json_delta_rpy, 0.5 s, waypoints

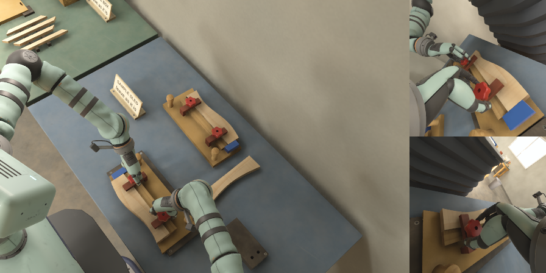R 342 -8 894, 0 0 -100, -63 77 0, 28, tips 12 11 105, 13 67 106, 5 36 62. L 346 155 894, 0 1 -100, 4 100 1, 28, tips 12 -11 104, 13 -68 106, 5 -37 62. Base. Camera 122 -372 2066, 37 36 -86, 76 -65 5

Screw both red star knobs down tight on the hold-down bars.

{"right": {"position": {"x": 0.0, "y": 0.0, "z": 2.0}, "rotation": {"roll": 0.2, "pitch": 0.1, "yaw": 46.6}, "grip": 0.36, "thumb": {"thumb_x": 0.0, "thumb_y": -0.2, "thumb_z": 0.0}, "index": {"index_x": 0.6, "index_y": -0.4, "index_z": 0.0}, "middle": {"middle_x": 0.0, "middle_y": -0.1, "middle_z": 0.0}}, "left": {"position": {"x": -2.6, "y": -3.0, "z": 0.0}, "rotation": {"roll": -0.3, "pitch": -0.1, "yaw": 44.9}, "thumb": {"thumb_x": 0.2, "thumb_y": -0.3, "thumb_z": 0.0}, "index": {"index_x": 0.0, "index_y": 0.1, "index_z": 0.0}, "middle": {"middle_x": 0.0, "middle_y": 0.0, "middle_z": 0.2}}, "base": {"forward": 0.1, "left": -0.1, "turn_left": 0.0}}
